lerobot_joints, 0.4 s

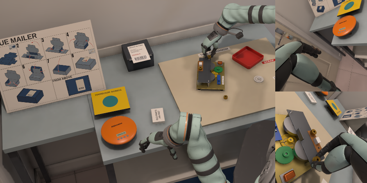R joints 9 72 -18 74 127 -63 -49, 411 -513 71, 0 -1 -100, 74 68 0, 4, tips 13 27 104, 13 50 105, 6 37 53. L joints 19 -5 -19 131 43 -146 74, 392 103 194, 0 0 -100, -100 0 0, 81, tips 13 10 103, 18 -89 104, 3 -89 105. Torso joints 330. Base. Camera 83 775 1222, 33 -62 -71, -92 -40 -8
{"right_j1.pos": 9.1, "right_j2.pos": 72.3, "right_j3.pos": -18.1, "right_j4.pos": 74.3, "right_j5.pos": 127.1, "right_j6.pos": -62.7, "right_j7.pos": -48.7, "right_grip.pos": 4, "right_thumb_x.pos": 12.9, "right_thumb_y.pos": 27.2, "right_thumb_z.pos": 104.4, "right_index_x.pos": 13.2, "right_index_y.pos": 49.6, "right_index_z.pos": 105.4, "right_middle_x.pos": 5.6, "right_middle_y.pos": 37.2, "right_middle_z.pos": 53.3, "left_j1.pos": 18.5, "left_j2.pos": -5.1, "left_j3.pos": -19.2, "left_j4.pos": 131.0, "left_j5.pos": 43.2, "left_j6.pos": -145.9, "left_j7.pos": 73.8, "left_grip.pos": 100, "left_thumb_x.pos": 12.8, "left_thumb_y.pos": 10.3, "left_thumb_z.pos": 103.3, "left_index_x.pos": 17.8, "left_index_y.pos": -89.0, "left_index_z.pos": 104.3, "left_middle_x.pos": 3.4, "left_middle_y.pos": -89.5, "left_middle_z.pos": 105.3, "t1.pos": 330.3, "forward.pos": 0.0, "left.pos": 0.0, "turn_left.pos": 0.0}

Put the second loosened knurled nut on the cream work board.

{"right_j1.pos": 8.5, "right_j2.pos": 73.3, "right_j3.pos": -17.9, "right_j4.pos": 75.8, "right_j5.pos": 126.6, "right_j6.pos": -61.4, "right_j7.pos": -46.6, "right_grip.pos": 0, "right_thumb_x.pos": 12.7, "right_thumb_y.pos": 36.7, "right_thumb_z.pos": 101.6, "right_index_x.pos": 15.1, "right_index_y.pos": 38.8, "right_index_z.pos": 101.3, "right_middle_x.pos": 5.5, "right_middle_y.pos": 37.2, "right_middle_z.pos": 53.2, "left_j1.pos": 18.5, "left_j2.pos": -5.1, "left_j3.pos": -19.2, "left_j4.pos": 131.0, "left_j5.pos": 43.2, "left_j6.pos": -145.9, "left_j7.pos": 73.8, "left_grip.pos": 100, "left_thumb_x.pos": 12.8, "left_thumb_y.pos": 10.3, "left_thumb_z.pos": 103.3, "left_index_x.pos": 17.8, "left_index_y.pos": -89.0, "left_index_z.pos": 104.3, "left_middle_x.pos": 3.4, "left_middle_y.pos": -89.5, "left_middle_z.pos": 105.3, "t1.pos": 330.3, "forward.pos": 0.0, "left.pos": 0.0, "turn_left.pos": 0.0}
